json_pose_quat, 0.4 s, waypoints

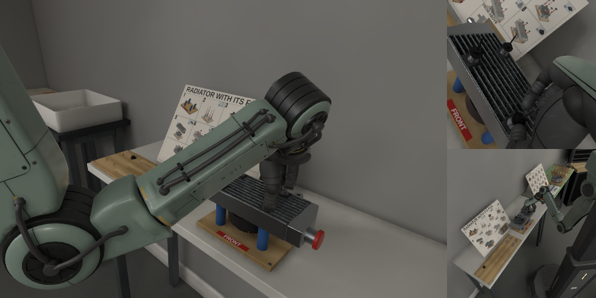R 458 270 124, -1 -1 -100, 16 99 -1, 14, tips 22 33 129, 23 79 131, 8 52 87, -13 49 77. Base. Camera 384 -228 445, -5 92 -39, 100 7 4
{"arm": {"position": [0.458, 0.270, 0.124], "rotation": [0.004, -0.080, -0.997, 0.007], "gripper": 0.014, "thumb": [0.022, 0.033, 0.129], "index": [0.023, 0.079, 0.131], "middle": [0.008, 0.052, 0.087], "ring": [-0.013, 0.049, 0.077]}, "base": [0.000, 0.000, 0.000]}

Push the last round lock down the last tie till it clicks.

{"arm": {"position": [0.458, 0.270, 0.129], "gripper": 0.013, "thumb": [0.023, 0.034, 0.129], "middle": [0.008, 0.052, 0.089], "ring": [-0.013, 0.048, 0.079]}}
